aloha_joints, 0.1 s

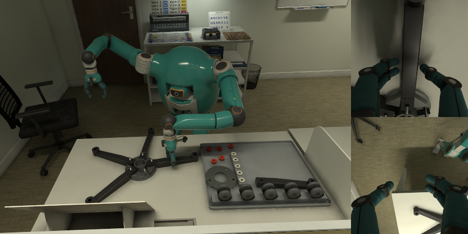R joints 114 138 -85 130 108 -88 -94, 284 -472 192, 1 0 -100, -35 94 0, 67, tips 0 -43 145, 12 41 147, -12 42 147. L joints 95 44 -65 96 -102 92 102, 506 70 27, -2 0 -100, 86 51 -2, 43, tips 0 31 145, 12 -30 147, -12 -30 146. Torso joints 377. Base. Camera 1303 390 872, -78 -28 -56, -32 95 -3
[1.651, 0.766, -1.135, 1.670, -1.780, 1.603, 1.774, 0.34, 0.000, 0.031, 0.145, 0.012, -0.030, 0.147, -0.012, -0.030, 0.146, 1.998, 2.409, -1.481, 2.261, 1.879, -1.530, -1.638, 0.53, 0.000, -0.043, 0.145, 0.012, 0.041, 0.147, -0.012, 0.042, 0.147, 0.377, 0.000, 0.000, 0.000]

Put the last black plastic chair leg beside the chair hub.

[1.663, 0.771, -1.126, 1.677, -1.766, 1.617, 1.778, 0.34, 0.000, 0.031, 0.145, 0.012, -0.030, 0.147, -0.012, -0.030, 0.146, 1.998, 2.410, -1.481, 2.262, 1.879, -1.530, -1.638, 0.53, 0.000, -0.043, 0.145, 0.012, 0.042, 0.147, -0.012, 0.042, 0.147, 0.377, 0.000, 0.000, 0.000]
